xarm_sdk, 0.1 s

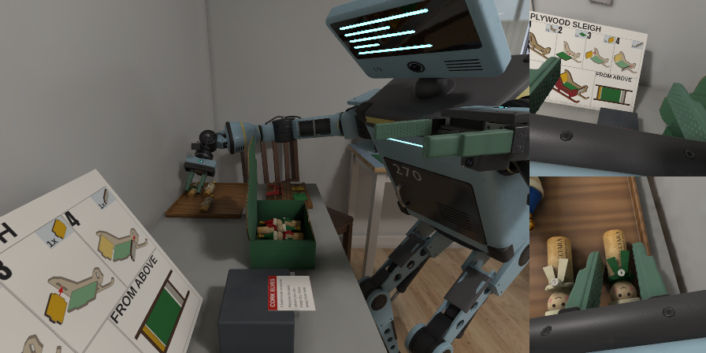R 668 -471 25, 44 57 -70, 88 -43 21, 31. L 509 263 330, 93 -36 -7, -37 -93 -6, 110. Base. Camera 781 495 396, -36 -87 -33, -92 38 -2
right.set_servo_cartesian([667.8, -470.6, 24.9, 163.2, -43.4, 75.7])
right.set_gripper_position(241)
left.set_servo_cartesian([509.5, 263.0, 330.1, -141.1, -84.9, -60.5])
left.set_gripper_position(850)
base.move(0.0, 0.0, 0.0)

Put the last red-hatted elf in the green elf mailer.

right.set_servo_cartesian([667.9, -470.3, 24.6, 163.2, -43.4, 75.7])
right.set_gripper_position(132)
left.set_servo_cartesian([509.6, 263.0, 329.9, -141.3, -84.9, -60.3])
base.move(0.1, 0.1, 0.0)
